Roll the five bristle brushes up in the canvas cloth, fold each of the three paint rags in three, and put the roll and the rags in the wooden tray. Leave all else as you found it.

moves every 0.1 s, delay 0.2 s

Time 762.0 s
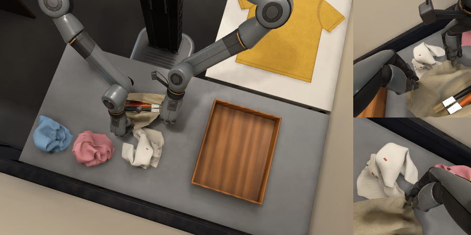C578 R453775297525596515463523410000t515542623i523547624m506550626r487548621e404684381 L488758306483598499515503599000t517461624i524449625m506453625r487452621e570663362

R487489511495494503500
R488489513495494502500
R488490513495494502500e473491506 L499501501
R488491514495494502500 L498501501
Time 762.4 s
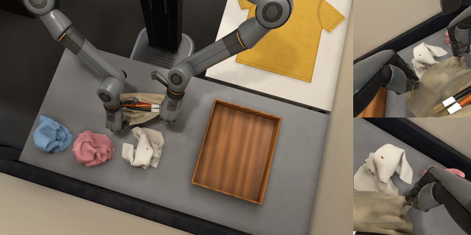C578 R448771300520597510469516406000t515542623i523547624m506551626r487548621e393682383 L488758306483598499515504599000t517461624i524449625m506453625r487452621e570663362

R489491514496494502500 L498502501
R490492514496494502500 L498502500
R492493511496496502500 L498501500
R494496507498497501500
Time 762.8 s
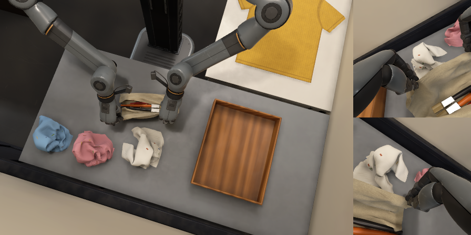C578 R443767306516599504477508403000t514542623i523547624m506551627r487548621e381679386 L487759306483598499515503599000t517461624i524449625m506453625r487452621e569664362

R497498503t506524489
R499499501
hold
hold
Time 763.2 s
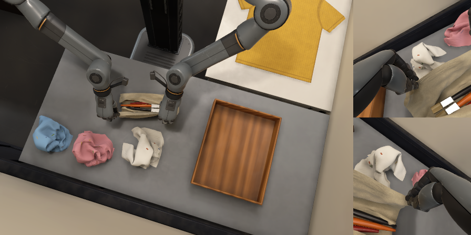C578 R440765309515599501482504402000t514543623i523547624m506551627r487548621e376678389 L487759306483598499515504599000t517461624i524449625m506453625r487452621e569665362

hold
hold
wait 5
R499499502498500501500 L500500502
R499497505497499501500 L499499504499500501500
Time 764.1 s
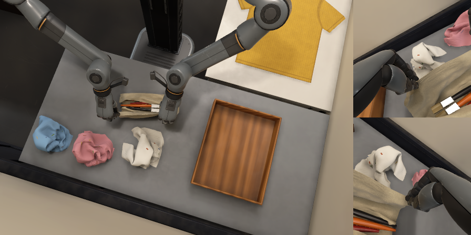C578 R440765309515599501482504402000t514543623i523547624m506551627r487548621e376678389 L487759306483598499515504599000t517461624i524449625m506453625r487452621e569665362

R499494508496498501500 L499499507497499501500
R498492510495498501500 L499498509496499500500
R498491512495498502500 L498498510496499500500
R498491512494498502500e489497507 L498498510497499501500
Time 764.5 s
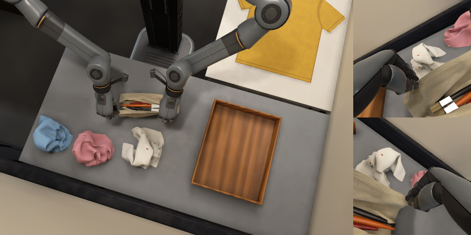C578 R440763311513599497484499401000t514543623i523546624m506551627r487548621e374678391 L486759308482598496514506599000t517461624i524449625m506453625r487452621e570665363

R498492511494497501500 L498499510497499501500
R499492510495497501500 L499498509497499501500
R499494509496498501500 L499499507497499500500
R500496506497499501500 L499499505
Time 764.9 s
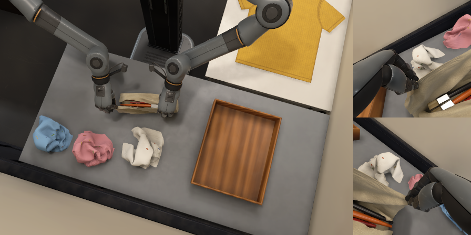C578 R439759316511599488488490401000t514543623i523546624m506551627r487548621e369678394 L486758312481598491512512599000t517461624i524449625m506453625r487452621e571667365

R499498503
R500499501
hold
hold
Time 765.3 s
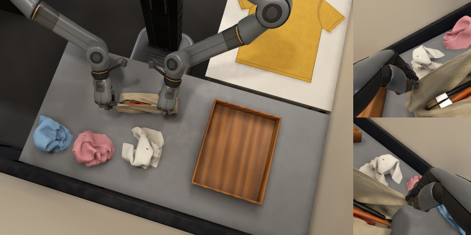C578 R438757318511598485489486402000t514543623i523546624m506551627r487548621e366678396 L485758314482598489511514598000t517461624i524449625m506453625r487452621e571668366

hold
hold
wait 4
R500498501499500500500 L501499501499500500500
R501496502 L502498503498500501500
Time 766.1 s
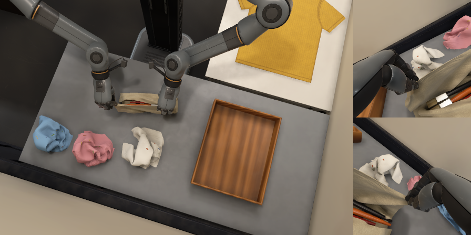C578 R438757318511598485489486402000t514543623i523546624m506551627r487548621e366678396 L485758314481598489511514598000t517461624i524449625m506453625r487452621e571668366

R503492504498500500500 L503497505498500501500
R504489505497500501500 L503496505497500500500
R504489506497500501500 L504496506497500500500
R503490505497500500500 L504497506497500500500
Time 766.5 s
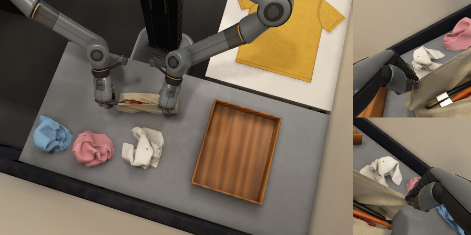C578 R439755319510598483489484402000t514543623i523546624m506551627r487548621e366678397 L486757315481597486511516598000t517461624i524449625m506453625r487452621e573668367

R503492504497500500500 L503497505
R502494502 L502498503498500501500
R501497501
L501500500500500500500
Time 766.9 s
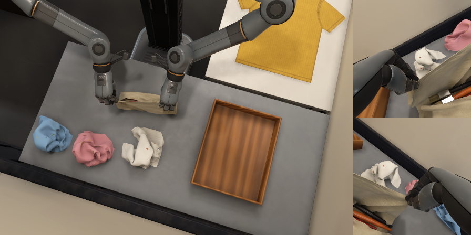C578 R441751321510597478489480403000t514543623i523546624m506551627r487548621e365677398 L488755317481597482511520597000t517461624i524449625m506453625r487452621e574667369

L500500500
hold
hold
hold
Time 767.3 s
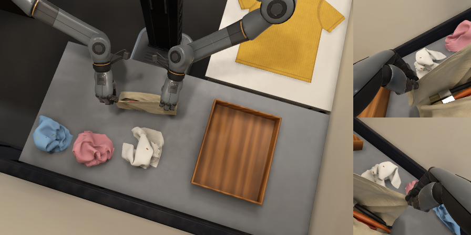C578 R441750321510597478489480403000t514543623i523546624m506551627r487548621e365677398 L488755317480596482511521597000t517461624i524449625m506453625r487452621e575667369

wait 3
R500499501499500500500 L500498501
R501498501e500497498 L501497501499500500500
R502497502499500500500 L502496502
R503495503498500500500 L502495503499500500500
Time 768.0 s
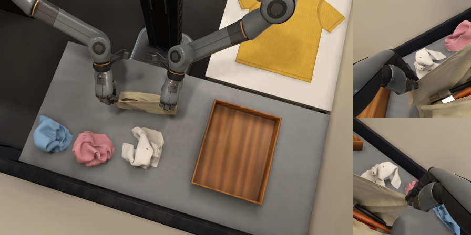C578 R441750321510597478489479403000t514543623i523546624m506551627r487548621e364677398 L488755317480596482511521597000t517461624i524449625m506453625r487452621e575667369

R502495503 L502494502498500500500
R502495503499500500500 L502494502
R502496502499500501500 L502495502499500500500
R501498502 L501497502
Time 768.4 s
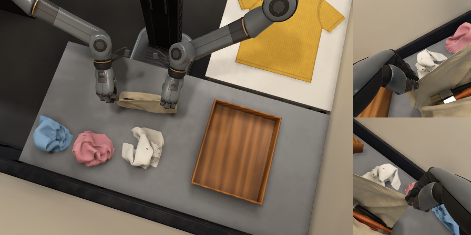C578 R442748322510597476489477403000t514543623i523546624m506551627r487548621e364677398 L489753318480596479511523597000t517461624i524449625m506453625r487452621e576666370

R501499501499500500500
L500499500
hold
hold
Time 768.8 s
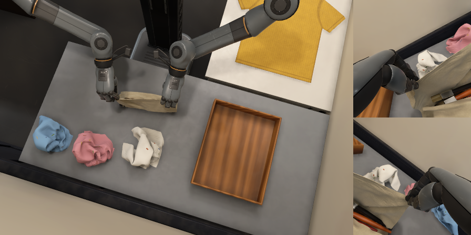C578 R442747323509596475489476404000t514543623i523546624m506551627r487548621e364677398 L489752319480596479511524597000t517461624i524449625m506453625r487452621e577665371

hold
R500500502 L501500502499500500500
R501500505499500500500 L501500505498500501500e500499500
R502500508497500500500 L501500508497500501500
R502500510497500501500 L502500510497500500500
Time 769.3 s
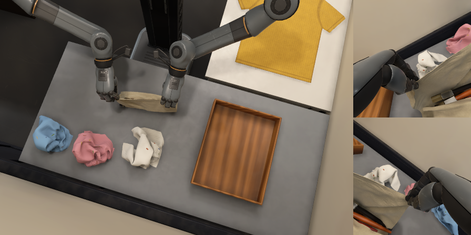C578 R442747323509596474489476404000t514543623i523546624m506551627r487548621e364677398 L489751319480596478511524596000t517461624i524449625m506453625r487452621e577665371

R501501511497500501500 L502500511497500500500
R502501512496500500500 L502500511496500501500
R502501512496500500500 L502500511496500501500
R502501510497500501500e499502503 L501500510497500500500
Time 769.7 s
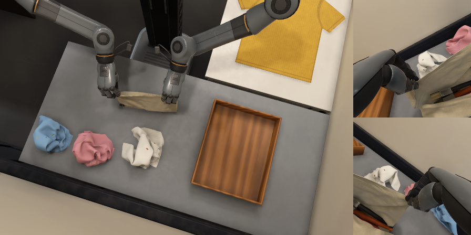C578 R443747327509595470489471405000t514543623i523546623m506551627r487548621e363679400 L490751323480594474511529595000t517461624i524449625m506453625r487452621e577665372

R501501508497500501500e500501501 L501500508498500500500
R501500505 L501501506498500500500
R500501503
hold
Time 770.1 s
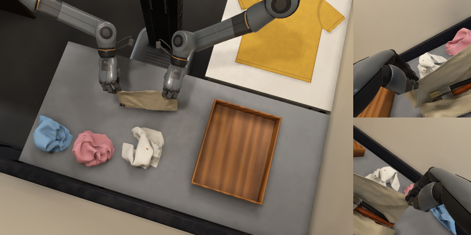C578 R444748331508593465489466407000t514543623i523546623m506551627r487548621e363681402 L491751327479593469511533594000t517461624i524449625m506453625r487452621e578667374

L500500500
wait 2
R501501503 L500501503
R501502506499500500500 L501502506
R501504510 L501503509499500500500
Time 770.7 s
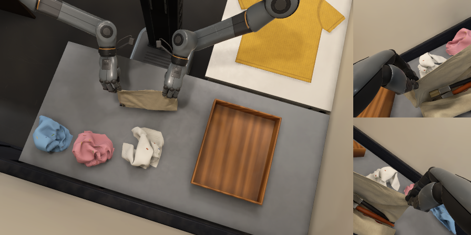C578 R444748332508593465489466407000t514543623i523546623m506551627r487548621e363681402 L491752327479593468511534593000t517461624i524449625m506453625r487452621e578667374

R501505513499500500500 L502505512
R502506515498500500500 L502505514499500500500
R502506515 L501505514498500501500
R502507514 L501506513
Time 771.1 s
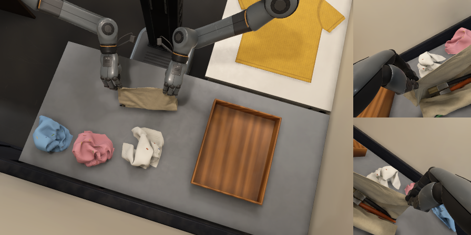C578 R444749336508593464489465407000t514543623i523546623m506551627r487548621e363683404 L491753331479592467511535593000t517461624i524449625m506453625r487452621e579669375

R501507514499500500500e500503503 L502506513499500500500
R501508513 L502507513
R501509513 L501508512
R502510513 L501508511
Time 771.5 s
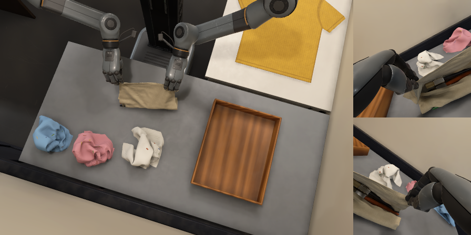C578 R445752342508592462489463408000t514543623i523546623m506551627r487548621e363685407 L492756337479591465510537592000t517461624i524449625m506453625r487452621e579671378

R502510512 L501508511e498505500
R501510511 L501508510
R501509511500500501500 L501508510
R501507509 L501507508
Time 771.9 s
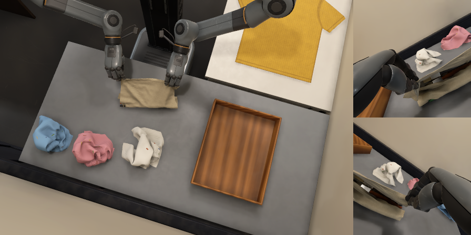C578 R446756347508592462489463408000t514543623i523546623m506551627r487548621e363688409 L492759341479591465510537592000t517461624i524449625m506453625r487452621e579674379

R501505506 L501504506
R501503503 L501502503
hold
R500500500
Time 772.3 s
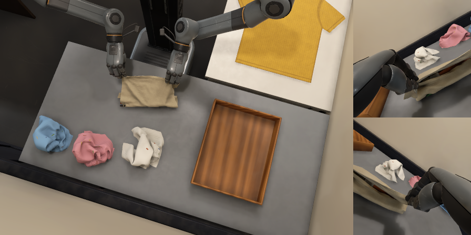C578 R446760351508592462489462408000t514543623i523546623m506551627r487548621e364690411 L493762346479591465510537592000t517461624i524449625m506453625r487452621e578676379

hold
hold
R500502502 L500502502
R500505504 L500505504
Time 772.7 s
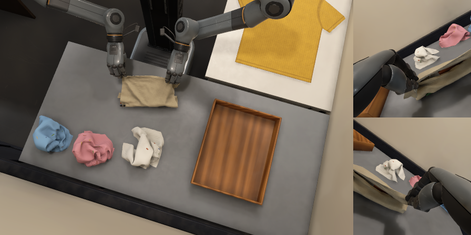C578 R446760351508592462489463408000t514543623i523546623m506551627r487548621e364691411 L493762346479591465510537592000t517461624i524449625m506453625r487452621e578676379

R501508507501499500500 L500508506501500500500
R501511509e501502500 L500510508
R501512510501499500500 L501511509501499500500
R501512510501499500500 L501511509501499500500
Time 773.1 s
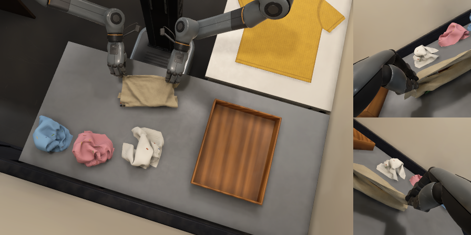C578 R446762353508592462490463408000t514543623i523546623m506551627r487548621e364691412 L493764347479592466510537592000t517461624i524449625m506453625r487452621e578677380

R501513510502499499500 L501511510502499500500
R500513509 L501512509
R500513508501500500500 L501513507501500499500
R500514506502500500500 L500514506502500499500e495507499
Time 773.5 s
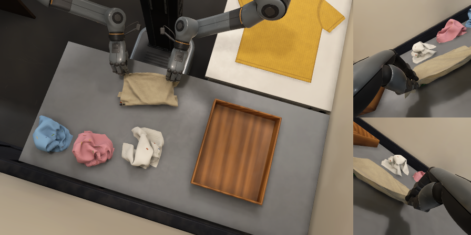C578 R447767357509593464491465407000t514543623i523546623m506551627r487548621e365693413 L493768351479592467509535593000t517461624i524449625m506453625r487452621e577681381

R500515505502500500500 L500514505502500500500
R500514504502500500500e504503499 L500514504502500500500
R500511503502500500500 L501511504502500500500
R500507502 L500507503
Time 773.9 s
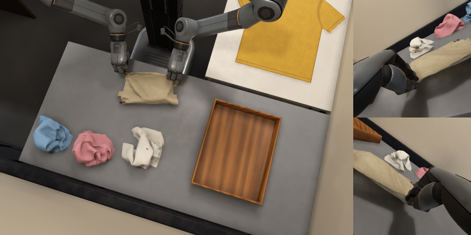C578 R447774360509594466491467406000t514543623i523546623m506551627r487548621e366696414 L493775354480593469509533594000t517461624i524449625m506453625r487452621e575684382

L500504501
R500501501 L500501500
R500500500
hold
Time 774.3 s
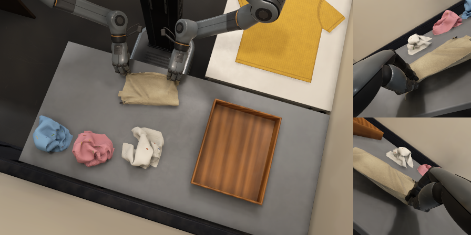C578 R447777361509594468491469405000t514543623i523546623m506551627r487548621e367697414 L493779355479594471509531595000t517461624i524449625m506453625r487452621e574686382

hold
hold
hold
R500502500 L500502500
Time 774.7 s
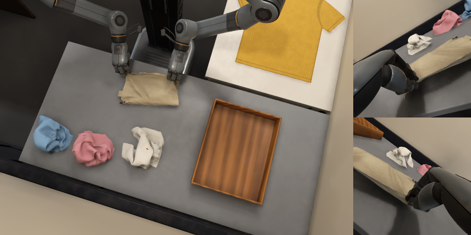C578 R447777361509594468491469405000t514543623i523546623m506551627r487548621e367697414 L494779355480594471509531595000t517461624i524449625m506453625r487452621e574686382

R500505499 L500504499
R500508498499499500500 L500507498499499500500
R500510498 L500510497
R500511498498499500500 L500511497498499500500
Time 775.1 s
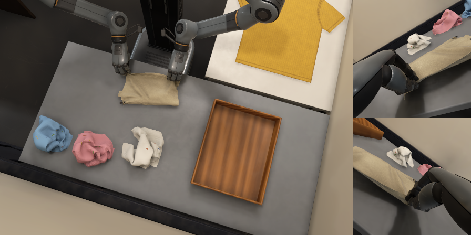C578 R447778361509594468491469405000t514543623i523546623m506551627r487548621e368697414 L494780355480594471509531595000t517461624i524449625m506453625r487452621e574687382

R499510497 L500510497
R499508498499499500500 L499508498499500500500
R500505499 L500506499499500500500
R500503500 L500503500
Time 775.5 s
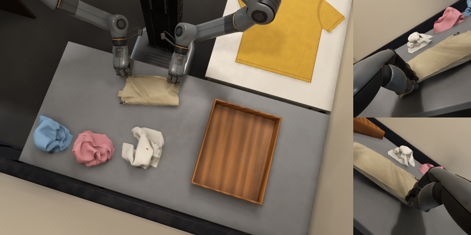C578 R447783360510594466492467406000t514543623i523546623m506551627r487548621e370699414 L494784354480593469507533594000t517461624i524449625m506453625r487452621e572690383

L500501500
hold
hold
Rt506520491i499490495m500491494r500502500 Lt503475489i499515493m500504496r500498500
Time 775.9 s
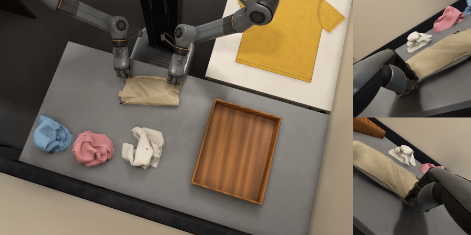C578 R447784359510593466493466406000t514543623i523546623m506551627r487548621e370700414 L493786353480592468507534594000t517461624i524449625m506453625r487452621e571691383

R500500501t504505497i500504500m500503497r499508500 L500500501t502491495i500501498m500493499r499491501
R500500502t503486501i502517502m500514498r498518501 L500500502t500509499i501485501m500485501r498482501
R500500503t502479501i502522501m500518498r498520500 L500500503t500517500i502482501m500481501r498478501
R500499503t503478502m500516499e501499498 L500499504t500520501i502481499m500483500r499486499
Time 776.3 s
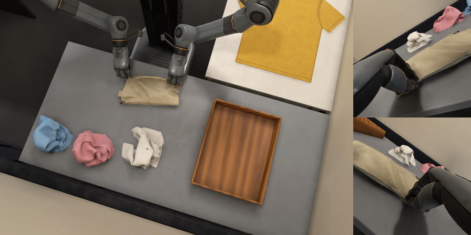C578 R447784360510593466493466406000t514544622i524548624m506553626r487551621e370700415 L493786353480593468507534594000t517461624i524448625m506452624r487449621e571691383

R500499503t501488501i501511500m500508500r499507499 L501500504t500513501i501491499m500489500r499493499
R501500503m500502500 L501501504t500510500
R501501504t500496500i500501500 L501502504t499509500
R501501504 L501502504t499509501i500501500
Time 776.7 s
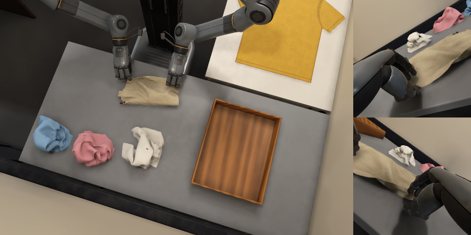C578 R447784361510593465493466406030t517524623i526570625m506572624r485570621e370699414 L493785354480592467507535594027t517473623i526429624m506431624r485430621e571691384

R500501504t499496500 L501501504t499509502
R500500503 L500501504t499509502
R500498503t499496501 L500500504501500500500t499509502
R501495503501500500500 L500497504502500500500e501497497
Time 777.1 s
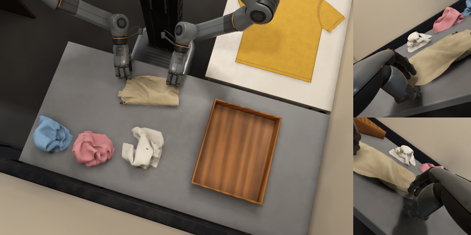C578 R447784362510593466493466406031t518524623i526571625m506571624r485571621e370699415 L494785356480592468507534594031t517476623i526429625m506429625r485429621e572691384

R501491502502500500500 L501493503503500499500t499508501
R500489501503500500500t500502500 L501490502503500499500
R500488501503500500500 L500488501503500500500t500496499
R499487500504500500500 L500487500503500500500t501494499
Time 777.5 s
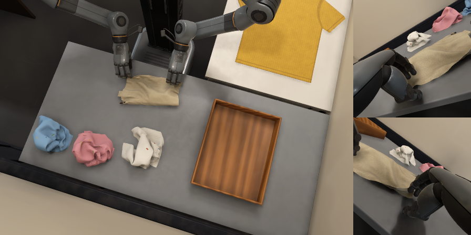C578 R447782363510594467493468406035t517520624i526571625m506571624r485571621e369699415 L494783357481593470507532595038t516484624i526429625m506429625r485429621e572690383

R498485498504500500500e492489495 L499485498504500500500t501494499
R497483496505500499500e491486494 L499483495506500500500
R496481495506500499500e489485495 L499481492506500499500t500498500
R494479494507501500500t500501500e489484495 L499479491506500499500
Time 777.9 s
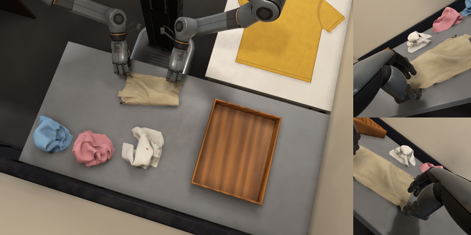C578 R447776364510596473493473404033t517522624i526571625m506571624r485571621e365695414 L494778357481595475507527596034t517479623i526429625m506429625r485429621e575685383

R495480494507501500500e490484495 L499480491506500500500
R496484495505500499500e493486496 L499484493505500500500
R497489497503500499500 L500489496503500500500
L500494498502500500500
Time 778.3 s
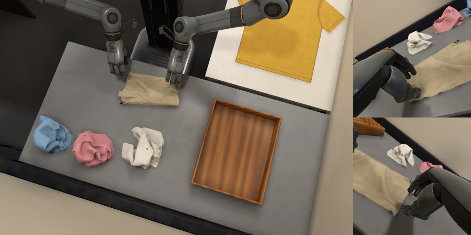C578 R445768362511598482492483402032t517522624i526571625m506571624r485571621e361688412 L493769354481597484508517598032t517478623i526429625m506429625r485429621e578677380

R500499499
hold
R500500500
hold
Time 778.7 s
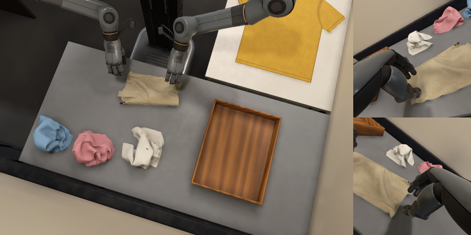C578 R444765361511598485492486401032t517522624i526571625m506571624r485571621e360686412 L493766353481597488508514599032t517477623i526429625m506429625r485429621e579674379

hold
R498500501500499500500 L496501497500500499500t500506500i501494500m500494500r499494500
R496499502500498500500 L492502493501499497500t500512500i501488500m500488500r499489500
R494499503500497500500 L486502489503499496500t500516500i501484500m500484500r499486500
R493499504500496500500 L482502487503499495500t500517500i502483500m500483500r499484500
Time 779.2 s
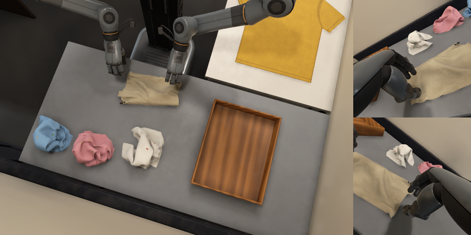C578 R444765361511598485493486401032t517522624i526571625m506571624r485571621e359685412 L493766353482598488508514599034t517478623i526428625m506428625r485427621e579674379

R492499505500496500500 L480503486503499495500t500512500r499488500e481513483
R493499506500496500500 L480503485504499495500
R492499505500496500500 L480503485504499494500
R492498505500496500500 L480503485504498494500
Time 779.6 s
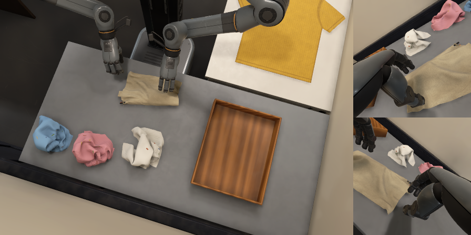C578 R441764363512598486498486401032t517522624i526571625m506571624r485571621e356682414 L486768347489599492507509599073t517497624i528408625m506408625r483409621e573680374

R493499505501496500500 L481503486504498495500
R493499504500497500500 L483504487503499496500
R496499503500498500500 L486506488502500497500
R498500502 L490506489
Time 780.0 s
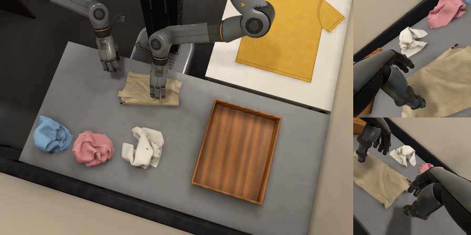C578 R438764365513598487504486401032t517522624i526571625m506571624r485571621e353679417 L478769341497600499505501600077t517500624i528407625m506406625r483407621e564685367

R500499500500499500500 L493507490
L494508491
R500500500 L494508492e490503495
L494509492
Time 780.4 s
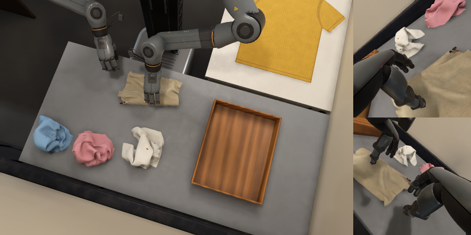C578 R436764366513598487506486401032t517522624i526571625m506571624r485571621e352678418 L473772336500600501505499600077t517500624i528407625m506406625r483407621e558688365

L495511494
L497513496
L499516498
L500517500
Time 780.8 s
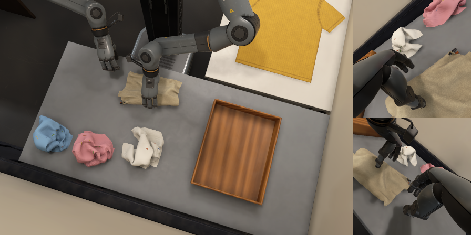C578 R436764366513598487506486401032t517522624i526571625m506571624r485571621e352678418 L471776333500600501505499600077t517500624i528407625m506406625r483407621e554690363

L501513500
L500508500
L500504500
hold
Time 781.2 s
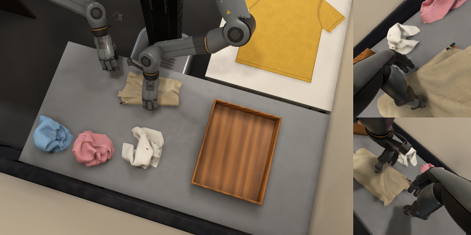C578 R436764366513598487506486401032t517522624i526571625m506571624r485571621e352678418 L470783332500600501505499600077t517500624i528407625m506406625r483407621e552693364

L500500500
hold
hold
L500501500
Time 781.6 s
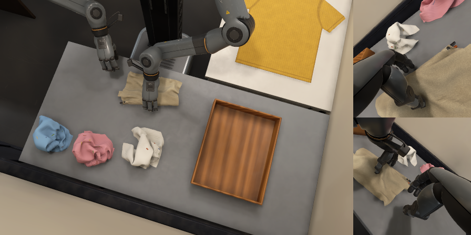C578 R436764366513598487506486401032t517522624i526571625m506571624r485571621e352678418 L470784332500600500505500600077t517500624i528407625m506406625r483407621e552694365

L500502500
L500503500
L500504500
L500505500
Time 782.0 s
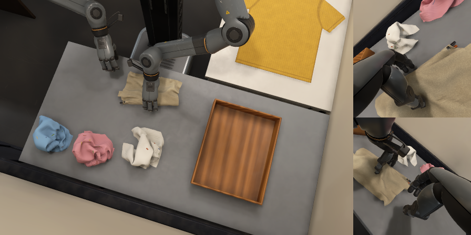C578 R436764366513598487506486401032t517522624i526571625m506571624r485571621e352678418 L470785332500600500505500600077t517500624i528407625m506406625r483407621e551694365

L500505501
hold
L501503500e497499498
hold
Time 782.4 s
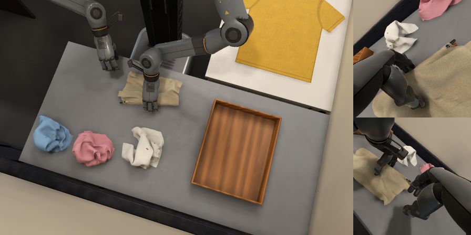C578 R436764366513598487506486401032t517522624i526571625m506571624r485571621e352678418 L470787332500600500505500600077t517500624i528407625m506406625r483407621e551695365

hold
R500500499
hold
Lt500497500i500503500m500503500r500502500
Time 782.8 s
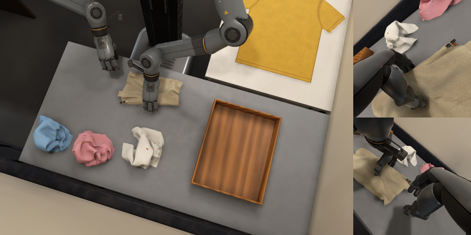C578 R436764366513598487506486401032t517522624i526571625m506571624r485571621e352678418 L470787332500600500505500600077t517500624i528407625m506406624r483407621e550694365

Lt500495500i500505500m500505500r500504500
Lt500495500i500505500r500504500
Lt500494500i500505500m500505500r500504500
Lt500494500i500505500m500505500r500505500
Lt500494500i499505500m500505500
